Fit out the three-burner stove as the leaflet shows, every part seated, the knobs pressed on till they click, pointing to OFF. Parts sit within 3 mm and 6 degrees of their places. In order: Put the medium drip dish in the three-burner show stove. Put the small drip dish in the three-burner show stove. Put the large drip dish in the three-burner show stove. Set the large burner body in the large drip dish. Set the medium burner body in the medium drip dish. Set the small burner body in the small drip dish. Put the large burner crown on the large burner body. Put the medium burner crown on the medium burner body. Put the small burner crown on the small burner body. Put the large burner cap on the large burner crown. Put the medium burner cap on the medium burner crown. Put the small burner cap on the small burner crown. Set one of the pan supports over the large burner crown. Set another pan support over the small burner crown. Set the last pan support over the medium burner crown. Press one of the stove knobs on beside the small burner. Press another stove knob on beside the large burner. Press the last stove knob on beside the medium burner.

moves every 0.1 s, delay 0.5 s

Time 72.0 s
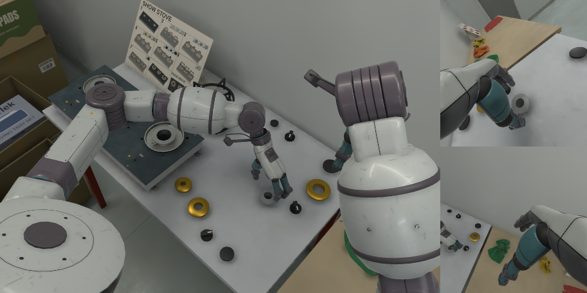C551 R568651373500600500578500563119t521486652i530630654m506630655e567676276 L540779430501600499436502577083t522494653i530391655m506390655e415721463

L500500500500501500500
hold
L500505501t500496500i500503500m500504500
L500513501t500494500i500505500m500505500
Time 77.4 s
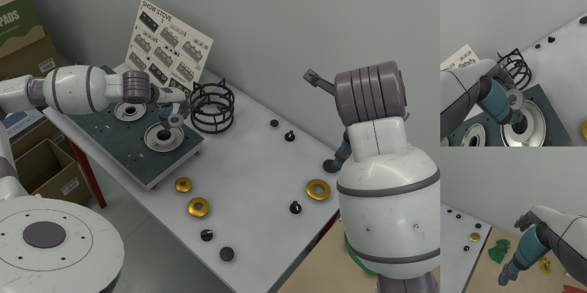C551 R568651373500600500578500563119t521486652i530630654m506630655e568676276 L456756489502600501445502417054t520481653i530406654m505406654e324705451

L455513533500471501500
L463515527500476501500
L472516520500482502500
L484517512500489502500
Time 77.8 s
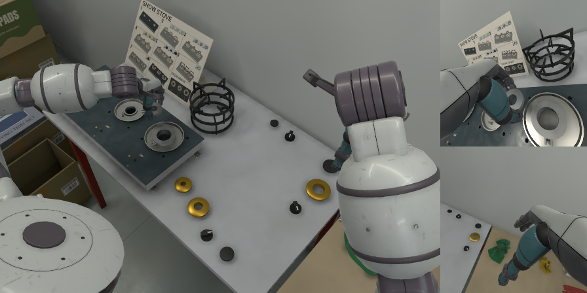C551 R568651373500600500578500563119t521486652i530630654m506630655e568676276 L436757503502600500486501401054t520481653i530406654m505406654e318705447

L492517507500494501500
L497511503
L499504501501499501500
hold
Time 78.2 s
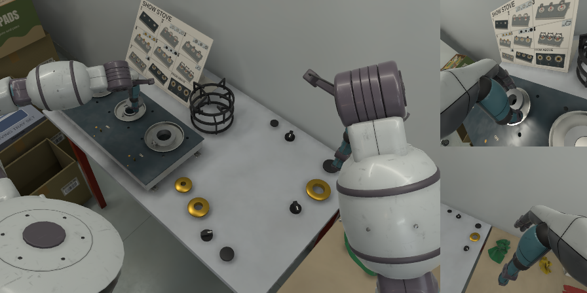C551 R568651373500600500578500563119t521486652i530630654m506630655e568676276 L419762516502600501523500403054t520481653i530406654m505406654e316705446

hold
L500501498499498500500
L499503497498496501500
L499503498
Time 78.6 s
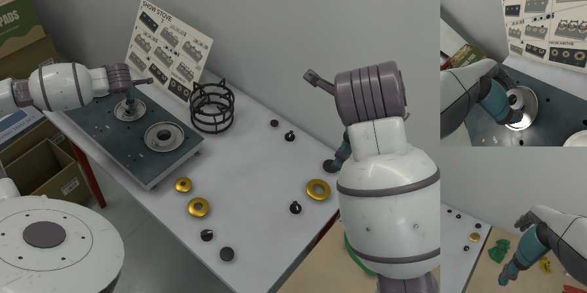C551 R568651373500600500578500563119t521486652i530630654m506630655e568676276 L415767518501600501531500405054t520481653i530406654m505406654e317706446

L500503500
L500504500
L500505500
L500507500
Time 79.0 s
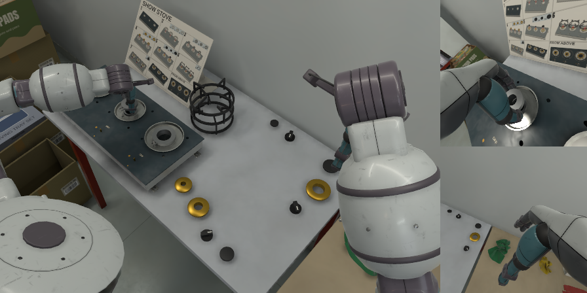C551 R568651373500600500578500563119t521486652i530630654m506630655e568676276 L415768518500600500533500406054t520481653i530406654m505406654e317706447

L500508500
L500508500
L500507500
hold
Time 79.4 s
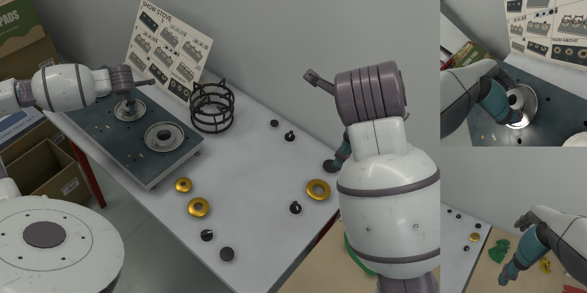C551 R568651373500600500578500563119t521486652i530630654m506630655e567676276 L415769517500600500535500406054t520481653i530406654m505406654e318706447

L500502499
hold
hold
L500500500t502486498i500509499m501505499
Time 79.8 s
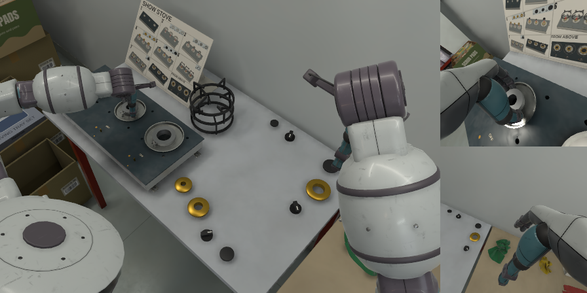C551 R568651373500600500578500563119t521486652i530630654m506630655e568676276 L415772518499600500534500406054t520481653i530406654m505406654e318707447

L500501500t501495500i500503500m500502500
Lt500501500i500499500m500499500
L500500500
L500494500i500499500m500499500
L501486500t500501500i500499500m500499500
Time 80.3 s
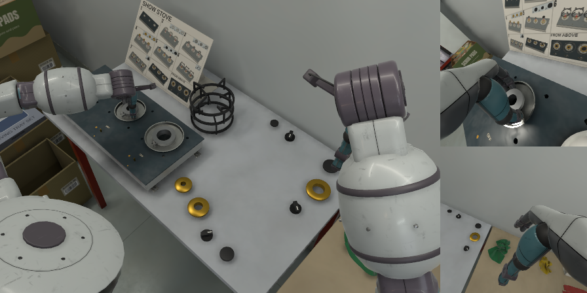C551 R568651373500600500578500563119t521486652i530630654m506630655e567676276 L415773517499600500534500406054t520481653i530406654m505406654e318707447

L506477496500501499500t500503500i500497500m500497500
L514472491500504499500t500506500i500494500m500493500
L529474481500509500500t501508500i500491500m500490500
L543479472500513501500t501509500i500489500m501489500
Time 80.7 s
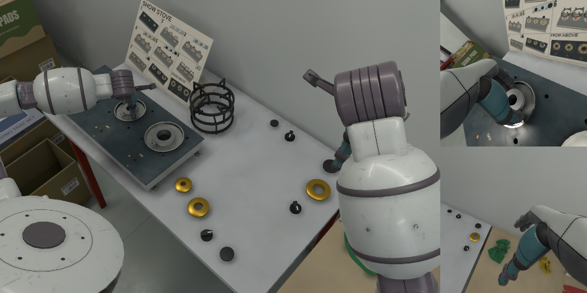C551 R568651373500600500578500563119t521486652i530630654m506630655e568676276 L415773517499600500534500406058t520483653i530404654m505405655e318707447

Re499500500 L552485467500516501500t501510500i500489500m501489500e523496514
L554489466500516500500t500510500i500489500m500490500
L558490463500518499500t500511500i500489500m500490500
L559492463500518500500t500509500i500491500m500491500
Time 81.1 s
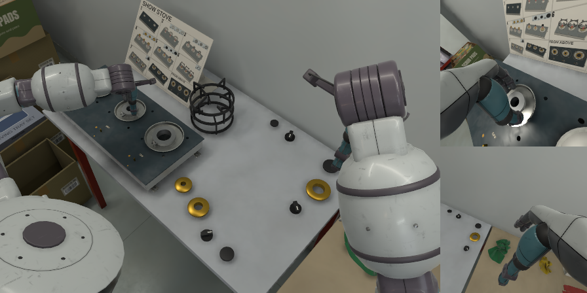C551 R568651373500600500578500563119t521486652i530630654m506630655e567676276 L419764515500600500531500405067t520487653i530400654m505399655e319706448

L554496466499516500500
L555497466499516500500
L555498466500517499500e537496514
L556499467500517499500e539495514
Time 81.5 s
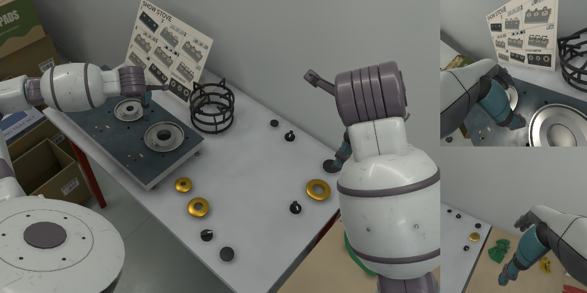C551 R568651373500600500578500563119t521486652i530630654m506630655e567676276 L439758502500600500510500400093t521499653i530385655m506385655e330705454

L556499467500516499500
L555501467499516500500
L557499469499516499500
L556503469500516499500e545499508
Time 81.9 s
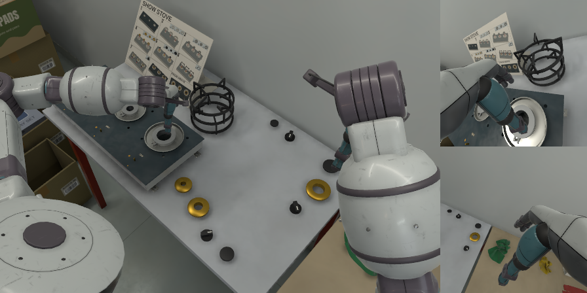C551 R568651373500600500578500563119t521486652i530630654m506630655e567676276 L462756487499600501486500401108t521506653i530378655m506378655e345704461

L556503468500517499500e546498506
L556504469500517499500e547499504
L556507470500516499500e549503502
L557506471500516499500e547503501
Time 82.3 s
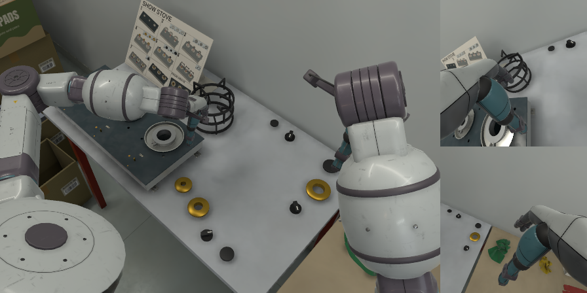C551 R568651373500600500578500563119t521486652i530630654m506630655e567676276 L485755474499600501463500407108t521506653i530378655m506378655e363704466

L557507471500516499500e550503498
L557509472500516499500e550505496
L559508473500516498500e548505494
L557513474500516499500e548508492
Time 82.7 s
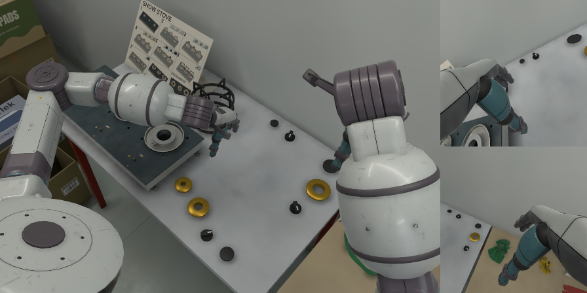C551 R568651373500600500578500563119t521486652i530630654m506630655e567676275 L508757461499600501442500418108t521506653i530378655m506378655e383703468

L558514476500515499500e547508490
L559516478500515499500e549509487
L559518481499514498500e547511485
L558521484499514498500e545514483
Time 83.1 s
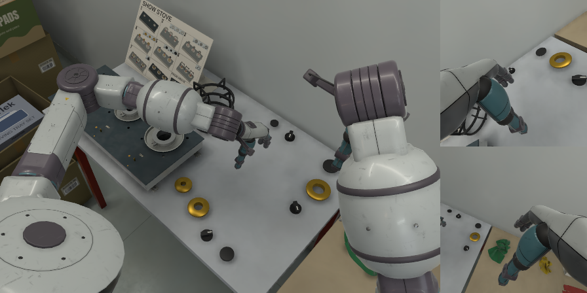C551 R568651373500600500578500563119t521486652i530630654m506630655e567676276 L532759449500600501425501433108t521506653i530378655m506378655e405704466

L556525489500513498500e544516481
L553528494500511498500e541516480
L543529501500508498500e533517482
L531527506500505499500
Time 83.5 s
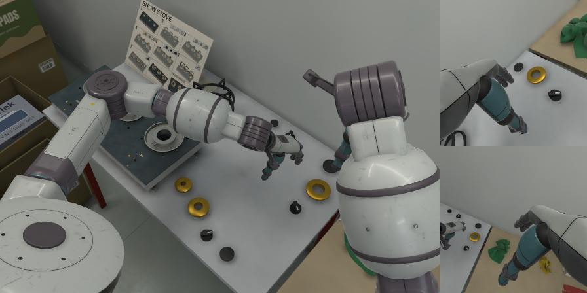C551 R568651373500600500578500563119t521486652i530630654m506630655e567676276 L556765439500600501413500452108t521506653i530378655m506378655e426708461

L519521510501502499500
L512516509
L505509507
hold
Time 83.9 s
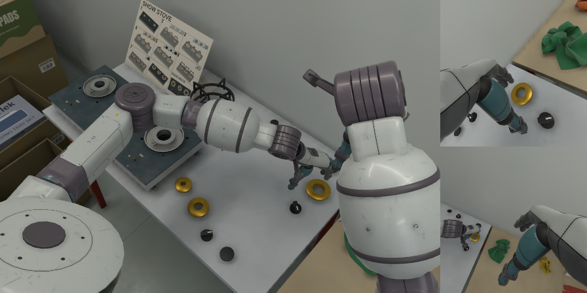C551 R568651373500600500578500563119t521486652i530630654m506630655e567676276 L579775434500600500405500468108t521506653i530378655m506378655e443714452

L499501502500500499500
hold
hold
hold
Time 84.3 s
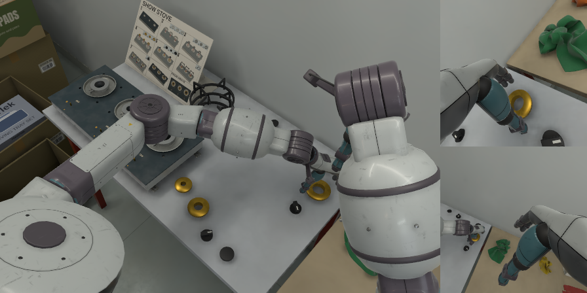C551 R568651373500600500578500563119t521486652i530630654m506630655e567676276 L587783437501600500404501471108t521506653i530378655m506378655e448718449

hold
hold
hold
hold
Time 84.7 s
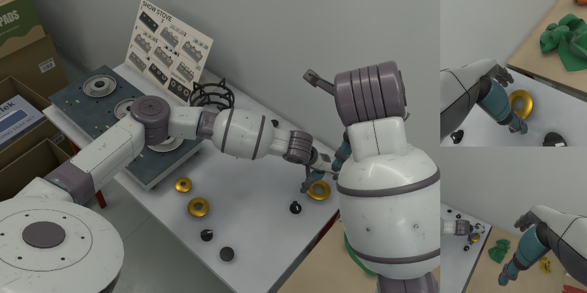C551 R568651373500600500578500563119t521486652i530630654m506630655e567676276 L587784437502600500404502471108t521506653i530378655m506378655e448718449

L499509500t500497500i500504500m500503500
L499517500501500500500t500496500i500505500m500504500
L499520500t500496500i500505500m500504500
L500514500t500496500i500505500m500504500
L499509500t500496500i500505500m500504500
Li500505500m500505500
L500500500t500497500i500505500m500505500
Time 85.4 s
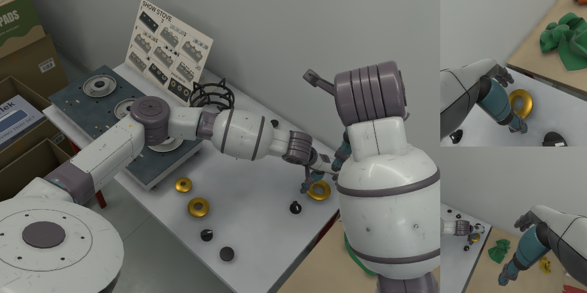C551 R568651373500600500578500563119t521486652i530630654m506630655e567676276 L586787437501600501404502471102t521503654i530382655m506381655e448720449

Lt500497500i500505500m500505500
Lt500497500i500505500m500505500
Lt500497500i500501500m500505500
Lt500496500i500499500m500505500
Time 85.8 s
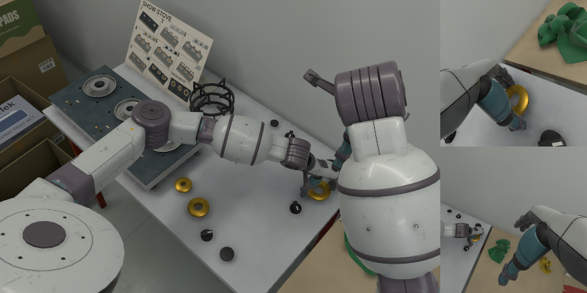C551 R568651373500600500578500563119t521486652i530630654m506630655e568676276 L586791438502600501404502471092t521499654i530388655m506386655e448722449

Lm500505500
Lt500501500m500500499
Lt500497500i500504500m500501499
Lt500492500i500507500m500503499
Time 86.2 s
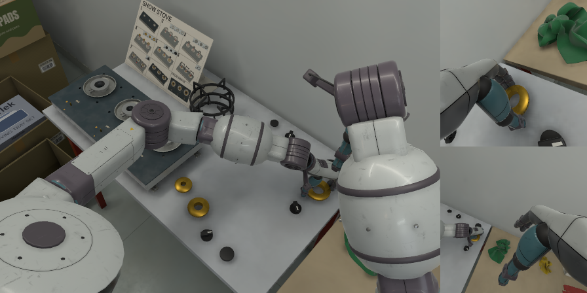C551 R568651373500600500578500563119t521486652i530630654m506630655e567676276 L586791437501600501404502471083t521496654i530392655m506392655e448722449

Lt500488500i500508500m500504500
Lm500504500
Lt500488500i500508500m500506500
L500498500
L500496500t500488500
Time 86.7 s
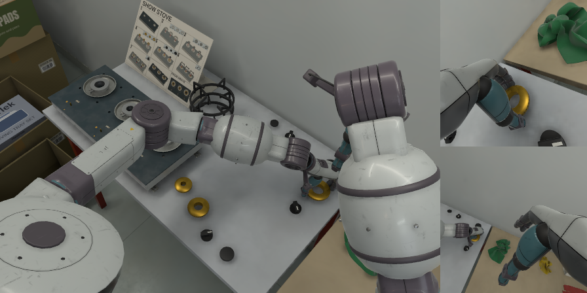C551 R568651373500600500578500563119t521486652i530630654m506630655e568676276 L586791437501600501404502471081t522495653i530393655m506393654e448722449

L500491500e499492502
L500487500
L500483500
L501481499
L501486499
hold
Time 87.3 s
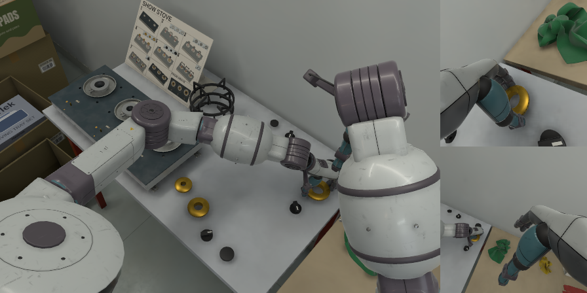C551 R568651373500600500578500563119t521486652i530630654m506630655e568676276 L586791438501600501404502471079t522493653i530395655m506394655e448721449

hold
hold
L499492501
L495483501
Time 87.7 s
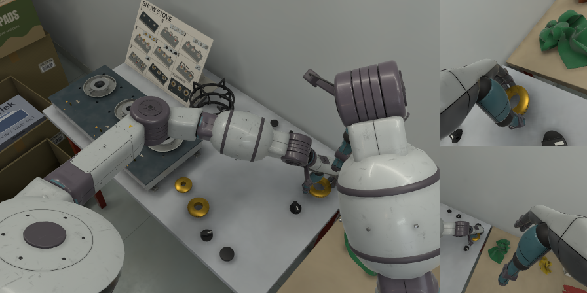C551 R568651373500600500578500563119t521486652i530630654m506630655e567676276 L586784437502600501404502471079t522493653i530395655m506394655e447718450

L483471505500501500500e484485511
L469465510e470480518
L456464517500502500500e458480523
L447470518e449484524
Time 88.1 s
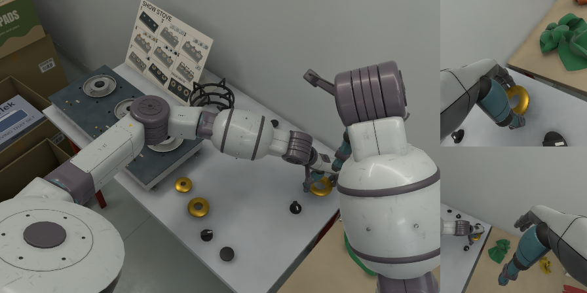C551 R568651373500600500578500563119t521486652i530630654m506630655e567676276 L586784437502600501404502471079t522493653i530395655m506394655e447718450

L442476520500502501500e443488523
L441480520499502501500e441490520
L440483520499502502500e440492517
L440484520500503502500e441492513
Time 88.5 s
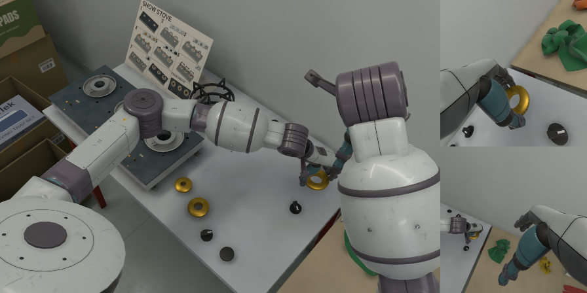C551 R569651373500600500578500563119t521486652i530630654m506630655e568676276 L578772440502600502404502472079t522493653i530395655m506394655e436711456

L439487520e440494510
L439488521499502501500e437494507
L438491520499502501500e437497504
L439490521500503501500e439496500
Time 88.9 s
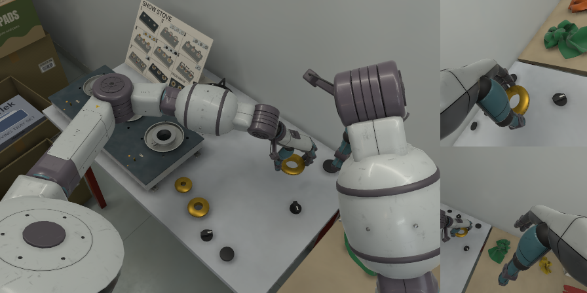C551 R568651373500600500578500563119t521486652i530630654m506630655e568676276 L555763448502600502403503474079t522493653i530395655m506394655e412707465

L439493521e439498497
L439493521499502501500e439498493
Re500502501 L438496520499502502500e439500490
L438495521500503501500e439498487
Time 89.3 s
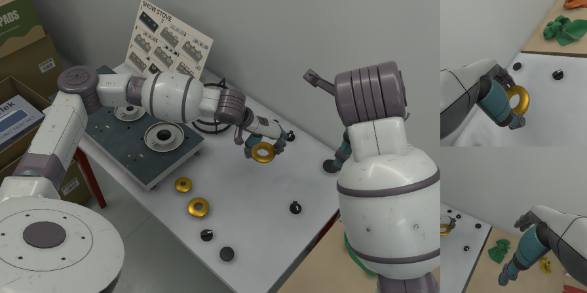C551 R568651373500600500578500563119t521486652i530630654m506630655e567676276 L530758456501600502403502478079t522493653i530395655m506394655e387705468

L437501520e440502484
L439498521500502501500e444500482
L439501521500502501500e447501479
L439503521500503501500e448502477
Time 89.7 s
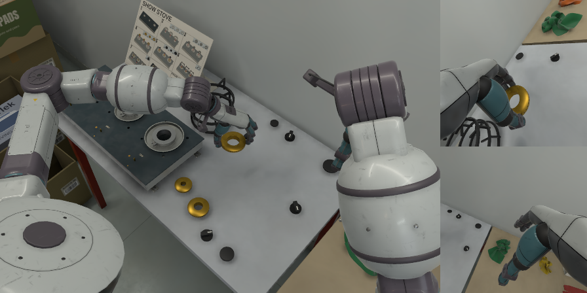C551 R568651373500600500578500563119t521486652i530630654m506630655e567675275 L505755464501600503402502481079t522493653i530395655m506394655e361704465

L442506520e452500476
L446511518499502501500e458501476
L457513514
L469515511500501501500
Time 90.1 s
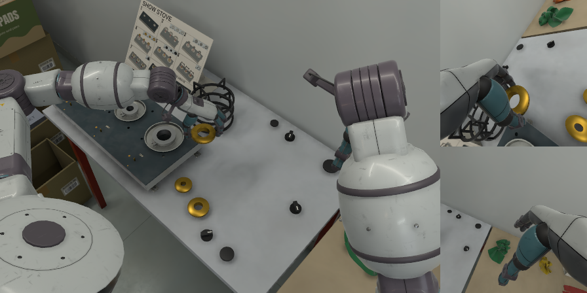C551 R568651373500600500578500563119t521486652i530630654m506630655e568677276 L480755473501600504401501484079t522493653i530395655m506394655e337705458

L481516506
L490514504
L496508502
hold
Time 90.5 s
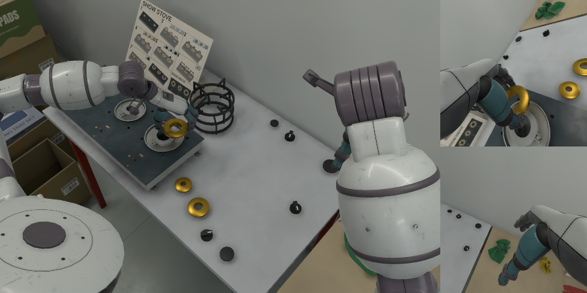C551 R568651373500600500578500563119t521486652i530630654m506630655e568676276 L457759480501600503401501487079t522493653i530395655m506394655e319705448

L500499500
hold
L501500499
L501504500499501499500
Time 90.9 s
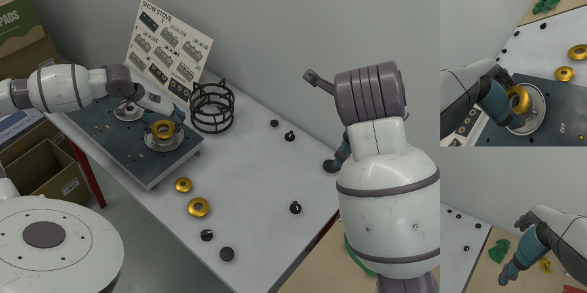C551 R568651373500600500578500563119t521486652i530630654m506630655e568676276 L449765483500600504401500488079t522493653i530395655m506394655e316706446

L501508501
L501509501499500499500
L501507499
L500506499
L500505499
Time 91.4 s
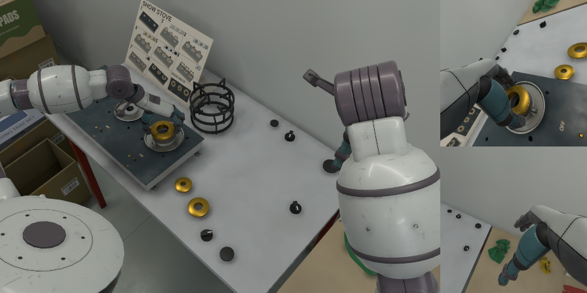C551 R568651373500600500578500563119t521486652i530630654m506630655e568676276 L449766483500600503401500488079t522493653i530395655m506394655e316706446

L500503500
hold
hold
hold
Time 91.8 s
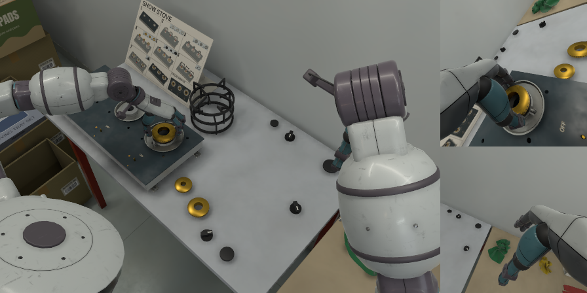C551 R568651373500600500578500563119t521486652i530630654m506630655e568676276 L450769483501600502401501488079t522493653i530395655m506394655e316706446

L500500499t500494500i499504500m500503500
L500501500t501500500i500501500m500501500
Lt500501500i500499500m500499500
L500499500
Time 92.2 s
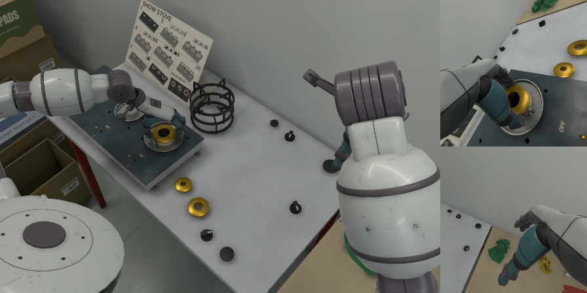C551 R568651373500600500578500563119t521486652i530630654m506630655e568676276 L450771483501600502401501488079t522493653i530395655m506394655e316706446

L500493500t499500500i500499500m500498500
L500486499t500501500i500498500m500498500
L503478494500502500500t500505500i500494500m500495500
L508475485500504500500t500506500i500491500m500492500
L518480470500507500500t500503500
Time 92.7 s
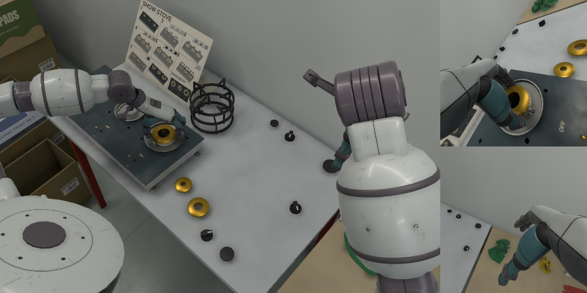C551 R568651373500600500578500563119t521486652i530630654m506630655e568676276 L450771483501600502401501488082t522496653i530394655m506393655e316706446

L526489455499511500500i500497500
L530497446499513500500t500499500
L530502444499514500500
L529507444499514500500e525500516
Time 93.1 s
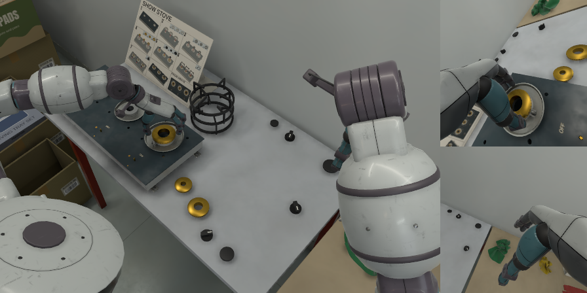C551 R568651373500600500578500563119t521486652i530630654m506630655e568676276 L451763480501600502400502491092t522500653i530388655m506388655e316706446

L528510444499513500500
L527513445499513500500
L526519445499513500500
L524525448499512500500
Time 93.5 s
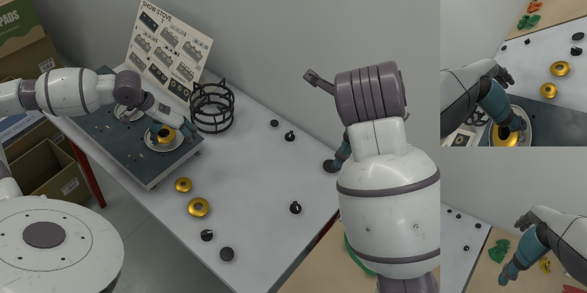C551 R568651373500600500578500563119t521486652i530630654m506630655e568676276 L463760460502600502400501508096t521500653i530384655m506384655e324706451

L521530451499511500500e534507514
L516532462499508499500
L511531475500506499500
L505526487
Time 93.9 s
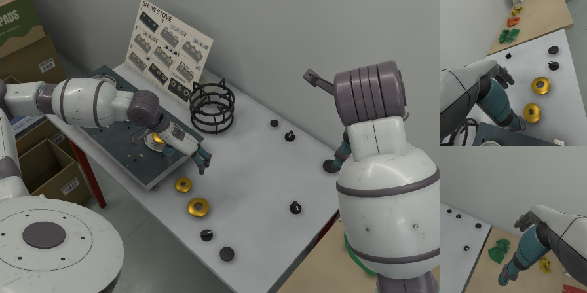C551 R568651373500600500578500563119t521486652i530630654m506630655e568676276 L474766437501600501404501526095t521500653i530384655m506384655e336707458

L502520494
L500511498
hold
hold
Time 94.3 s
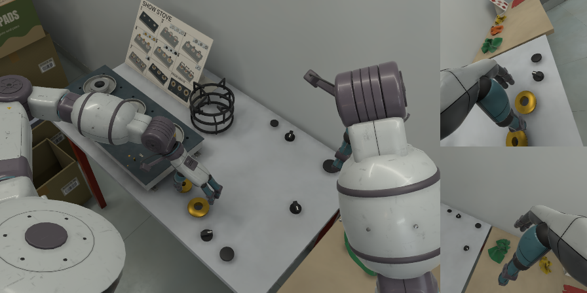C551 R569651373500600500578500563119t521486652i530630654m506630655e567676276 L481779421501600501408501538095t521500653i530384655m506384655e349711462

hold
L500508501499501500500t500496500i500503500m500503500
L501516501t500495500i500504500m500505500
L500519501t500495500i500504500
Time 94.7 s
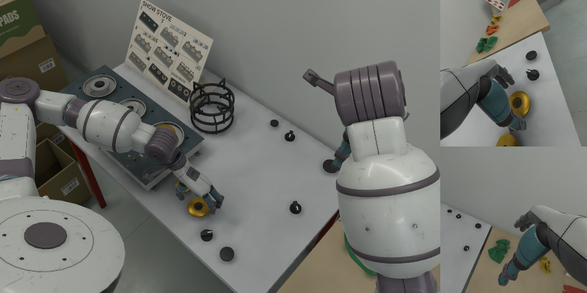C551 R568651373500600500578500563119t521486652i530630654m506630655e567676276 L481784419502600500408501539095t521500653i530384655m506384655e350713462

L500515500t500495500i500505500m500505500
L500509500t500495500i500505500m500505500
Lt500495500i500505500m500505500
Lt500495500i500505500m500505500
Lt500496500i500505500m500505500
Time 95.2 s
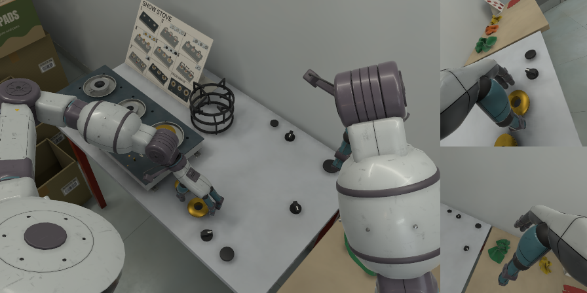C551 R568651373500600500578500563119t521486652i530630654m506630655e567676276 L482788420501600500408502540088t522496653i530388655m506388655e351715463

Lt500496500i500505500m500505500
Lt500496500i500505500m500505500
Lt499500500i500505500m500505500
Lt500498500i500501500m500501500
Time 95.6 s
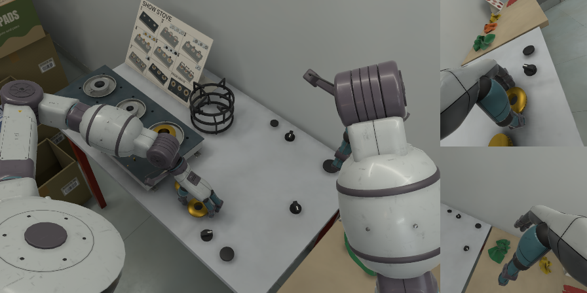C551 R568651373500600500578500563119t521486652i530630654m506630655e567676276 L482791420502600500408502540077t522491653i530394655m506394655e351716463

Lt500492500i500503500m500501499
Lt501486499i500505499m500502499
Li500506499m500503499
L500499500t501487499i500508499m500505499
